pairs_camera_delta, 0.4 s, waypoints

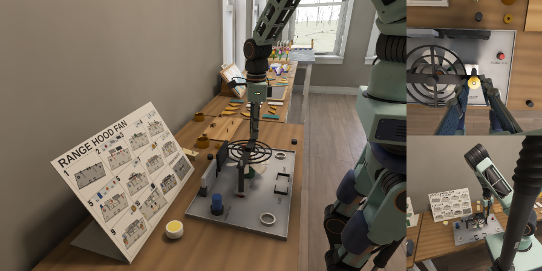R 181 -16 900, 5 90 44, 7 -44 90, 27. Base. Camera 535, -5 -90 -44

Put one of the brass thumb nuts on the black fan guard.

position x=-1 y=+0 z=+1 rotation rx=+1.8 ry=+24.8 rz=+11.9 grip=-11 | base forward=+0 left=+0 turn_left=+0.0
